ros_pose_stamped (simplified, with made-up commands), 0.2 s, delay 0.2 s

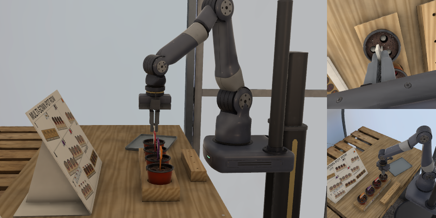R 395 168 129, 1 -5 -100, -100 2 -1, 4. Base. Camera 501 1541 447, -10 -98 -18, -100 10 2
pose: {position: {x: 0.3951, y: 0.1679, z: 0.1291}, orientation: {x: 0.700, y: -0.714, z: 0.021, w: 0.015}}
gripper: {position: 0.0038}
base: {forward: 0.0000, left: 0.0000, turn_left: 0.000}

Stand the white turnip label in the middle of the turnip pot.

pose: {position: {x: 0.3950, y: 0.1683, z: 0.1227}, orientation: {x: 0.700, y: -0.714, z: 0.021, w: 0.015}}
gripper: {position: 0.0000}
base: {forward: 0.0000, left: -0.0001, turn_left: 0.000}
